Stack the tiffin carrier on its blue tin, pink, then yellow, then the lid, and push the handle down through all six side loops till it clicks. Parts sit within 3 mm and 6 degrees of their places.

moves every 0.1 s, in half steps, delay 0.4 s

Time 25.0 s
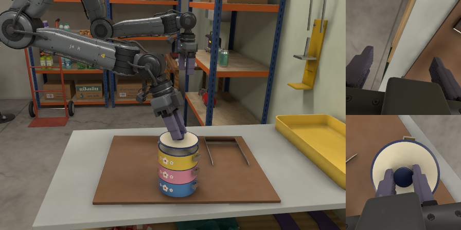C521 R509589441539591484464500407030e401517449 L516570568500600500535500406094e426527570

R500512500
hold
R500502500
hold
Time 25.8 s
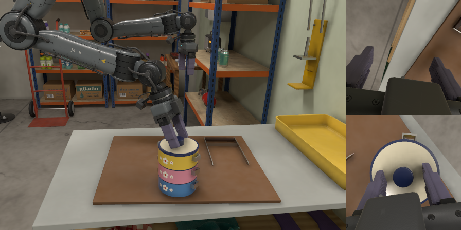C521 R509594441539591484464500407060e402517450 L516570568500600500535500406094e426527570

R494456512498498500485
R506452546498494498500
R523462581500490496500
R536484607500486494500
R542504617500484494500
R544522617500482494500
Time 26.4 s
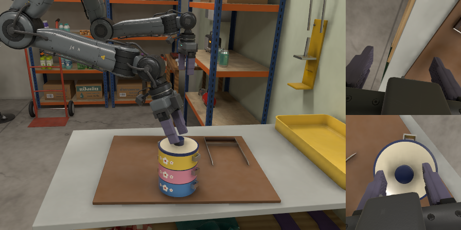C521 R509587444539591484465499406060e401517448 L516570568500600500535500406094e426527570

R546536615498482492500
R544548611498484492500
R542554611500484494500
R540560609502482494500
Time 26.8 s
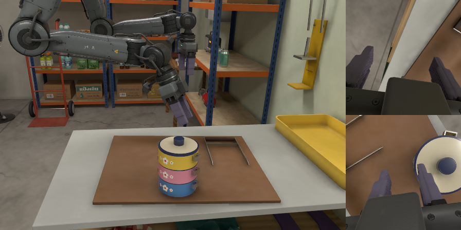C521 R517585467545589489475500403045e412523451 L516570568500600500535500406094e426527570

R540562605500482492500
R537560601500484494500
R535556599502484494500e567508538
R529550587502486494500e569506524
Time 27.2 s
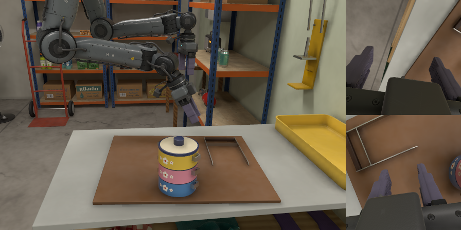C521 R525595489550586493486500401045e421527459 L516570568500600500535500406094e426527570

R524542565500488496500
R518530547500492498500
R511520532500494498500e530498513
R504510514e518502499
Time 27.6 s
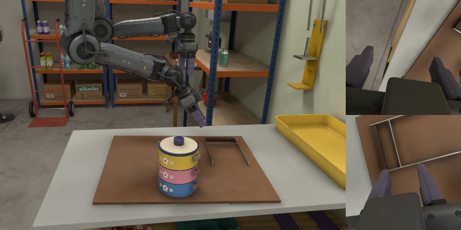C521 R534608512555583500499500400045e435529469 L516570568500600500535500406094e426528570

hold
hold
hold
R514512500
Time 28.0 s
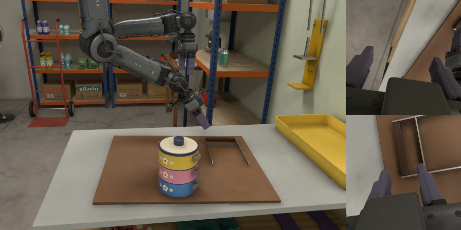C521 R538615524557582503506499400045e446529474 L516570568500600500535500406094e426528570

R530524501
R546534504
R554544504
R550546504502500502500
